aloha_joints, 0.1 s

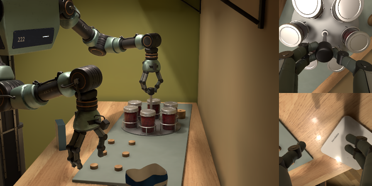R joints 28 7 82 7 -110 101, 552 -284 159, -1 0 -100, -21 -98 0, 78, tips 0 -48 145, 12 47 147, -12 47 146. L joints 1 55 104 56 -99 -119, 419 459 196, 0 0 -100, 66 76 0, 23, tips 0 19 145, 12 -21 146, -12 -20 146. Torso joints 932. Base. Camera 1126 -1121 587, -43 87 -23, 90 44 -1
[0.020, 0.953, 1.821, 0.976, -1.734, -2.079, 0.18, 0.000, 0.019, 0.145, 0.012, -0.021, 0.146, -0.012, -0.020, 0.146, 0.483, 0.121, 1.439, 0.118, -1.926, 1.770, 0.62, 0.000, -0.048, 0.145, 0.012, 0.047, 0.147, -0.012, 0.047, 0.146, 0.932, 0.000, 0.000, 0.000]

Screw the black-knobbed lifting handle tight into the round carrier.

[0.025, 0.943, 1.822, 0.959, -1.740, -2.412, 0.07, 0.000, -0.004, 0.134, 0.012, 0.000, 0.138, -0.012, 0.000, 0.138, 0.484, 0.120, 1.438, 0.117, -1.926, 1.770, 0.62, 0.000, -0.048, 0.145, 0.012, 0.047, 0.147, -0.012, 0.047, 0.146, 0.932, 0.000, 0.000, -0.001]
